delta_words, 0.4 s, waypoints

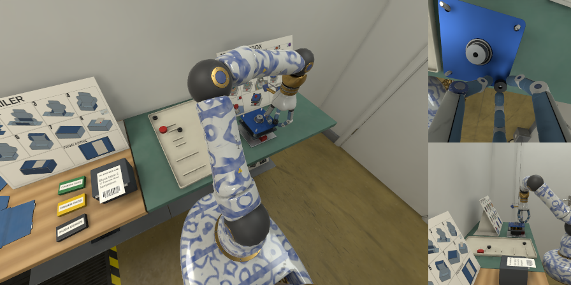R 258 513 501, 0 100 0, 98 0 18, 29, tips 0 -22 147, 19 11 146, -19 11 146. Base. Camera 613, 0 80 60, 100 0 0

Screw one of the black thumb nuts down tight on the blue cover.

R right 2 away 1 cw 18 close 11t500505500i495497500m505497500
